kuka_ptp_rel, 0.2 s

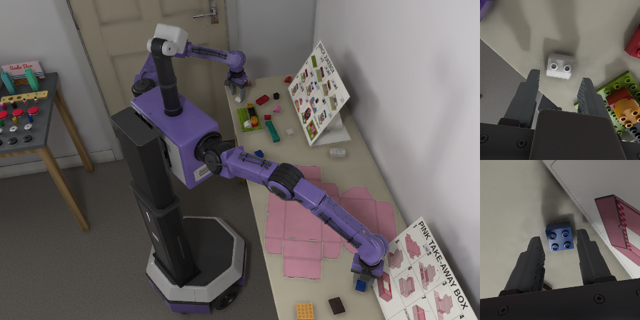R joints 163 66 -59 55 147 70 -120, 207 -807 46, 0 0 -100, 50 -86 0, 39. L joints 98 48 70 93 -59 -90 79, 537 236 46, -1 0 -100, 15 -99 0, 47. Torso joints 682. Base. Camera -523 -1131 1479, 41 53 -74, 76 -65 -5

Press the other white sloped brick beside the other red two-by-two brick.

R: PTP_REL {A1 0.00, A2 -0.07, A3 0.01, A4 0.10, A5 0.00, A6 -0.05, A7 0.07}
L: PTP_REL {A1 0.06, A2 -0.05, A3 -0.11, A4 -0.17, A5 0.08, A6 0.08, A7 -0.18}
